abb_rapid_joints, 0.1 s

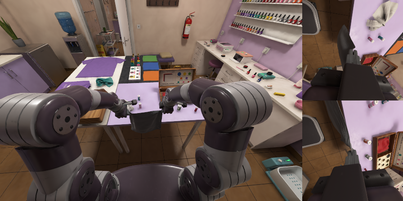R joints -11 7 6 120 0 26 -81, 442 -117 1032, 34 7 -94, 94 1 34, 2. L joints -6 3 10 122 20 23 77, 435 122 1030, 37 -17 -91, 93 1 37, 2. Torso joints 674. Base. Camera 23 -5 1552, 70 -4 -71, -6 -100 0
T_ROB_R: MoveAbsJ [-10.6,7.1,5.7,120.4,0.1,26.3,-80.7], vmax, fine, tool0;
T_ROB_R: g_MoveTo 1.8;
T_ROB_L: MoveAbsJ [-5.6,3.0,10.0,122.4,20.4,23.0,76.8], vmax, fine, tool0;
T_ROB_L: g_MoveTo 1.8;
Set_torso [673.9];
Set_base [0.0,0.0,0.0];

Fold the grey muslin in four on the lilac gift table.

T_ROB_R: MoveAbsJ [-10.6,6.8,5.4,120.1,0.1,27.3,-80.7], vmax, fine, tool0;
T_ROB_R: g_MoveTo 0.0;
T_ROB_L: MoveAbsJ [-5.6,2.6,9.5,122.5,19.7,23.9,77.4], vmax, fine, tool0;
T_ROB_L: g_MoveTo 1.4;
Set_torso [652.2];
